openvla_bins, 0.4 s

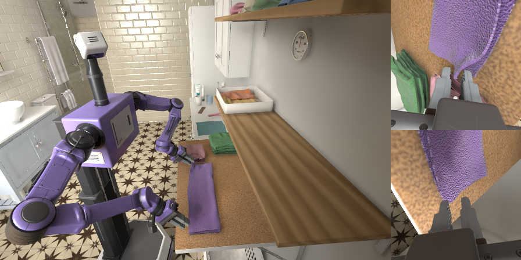R -45 387 828, 73 61 31, 68 -64 -36, 18. L -27 188 1201, 73 51 46, -68 65 35, 18. Base. Camera 1647, -3 -88 -47

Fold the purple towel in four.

121 120 124 128 128 128 48 121 121 123 128 128 129 48 128 128 128
